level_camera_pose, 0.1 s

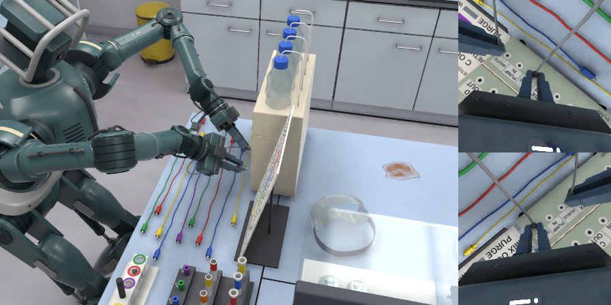R 23 969 1118, 77 61 19, 19 -50 85, 12. L 44 969 1216, 61 61 -50, 20 49 85, 12. Base. Camera 1048, 0 64 77, 100 0 0
R506742529577561519519450585012 L511742554561561450520549585012 B500500500

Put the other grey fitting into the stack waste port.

R508744530577561519519450584000 L513744552561561450520549585000
